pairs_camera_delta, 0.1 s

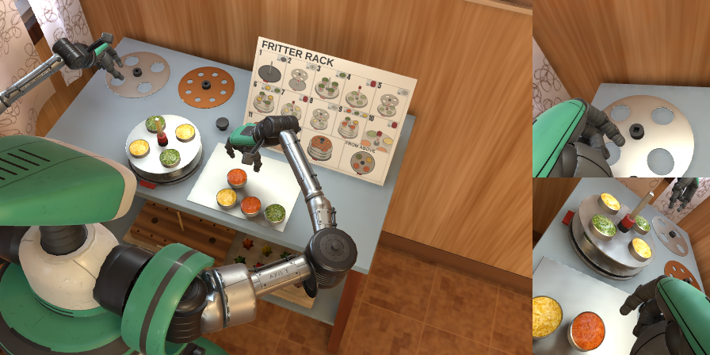R -58 -43 1389, 2 57 82, -81 -47 34, 42, tips 15 7 125, 15 85 126, 6 44 74, -10 40 66, -21 39 59. L -426 -314 1565, 41 45 79, 19 80 -56, 22, tips 14 -21 124, 15 -73 125, 6 -43 74, -10 -40 66, -21 -39 60. Base. Camera 1213, -1 -56 -83

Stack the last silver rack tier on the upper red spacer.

R: position x=+0 y=+0 z=+0 grip=-1 thumb thumb_x=+0 thumb_y=+0 thumb_z=+0 index index_x=+0 index_y=+0 index_z=+0 middle middle_x=+0 middle_y=+0 middle_z=+0 ring ring_x=+0 ring_y=+0 ring_z=+0 little little_x=+0 little_y=+0 little_z=+0 | L: position x=+10 y=-25 z=+46 rotation rx=+0.5 ry=-0.2 rz=-0.1 grip=+1 thumb thumb_x=+0 thumb_y=+0 thumb_z=+0 index index_x=+0 index_y=+0 index_z=+0 middle middle_x=+0 middle_y=+0 middle_z=+0 ring ring_x=+0 ring_y=+0 ring_z=+0 little little_x=+0 little_y=+0 little_z=+0 | base forward=+0 left=+0 turn_left=+0.0
